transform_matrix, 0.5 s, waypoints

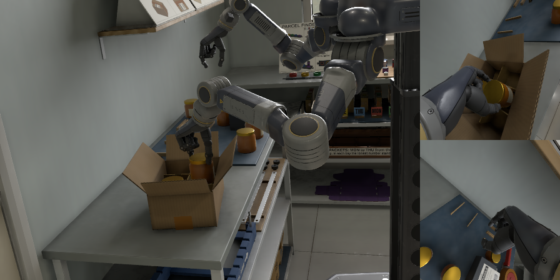R 497 -381 312, 0 0 -100, 100 -5 0, 22, tips 15 21 124, 15 73 125, 6 44 74, -10 40 66, -22 39 59. L 506 147 156, -1 0 -100, -74 67 0, 38, tips 16 -11 124, 17 -83 126, 6 -46 63, -10 -43 56, -22 -42 51. Base. Camera 297 1455 668, 12 -94 -33, -99 -9 -11
right matrix: 0.050 0.999 -0.001 0.497 0.999 -0.050 -0.002 -0.381 -0.002 -0.001 -1.000 0.312; gripper: 0.022; thumb: 0.015 0.021 0.124; index: 0.015 0.073 0.125; middle: 0.006 0.044 0.074; ring: -0.010 0.040 0.066; little: -0.022 0.039 0.059
left matrix: -0.674 -0.738 -0.006 0.506 -0.738 0.674 -0.004 0.147 0.007 0.002 -1.000 0.156; gripper: 0.038; thumb: 0.016 -0.011 0.124; index: 0.017 -0.083 0.126; middle: 0.006 -0.046 0.063; ring: -0.010 -0.043 0.056; little: -0.022 -0.042 0.051
base: 0.000 0.000 0.000

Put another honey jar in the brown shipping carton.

right matrix: 0.050 0.999 0.000 0.497 0.999 -0.050 -0.001 -0.381 -0.001 0.000 -1.000 0.312; index: 0.015 0.074 0.125; little: -0.021 0.039 0.059
left matrix: -0.674 -0.738 -0.006 0.506 -0.738 0.674 -0.004 0.147 0.007 0.001 -1.000 0.137; gripper: 0.023; thumb: 0.020 -0.048 0.115; index: 0.019 -0.046 0.117; middle: 0.006 -0.046 0.062; little: -0.022 -0.042 0.050
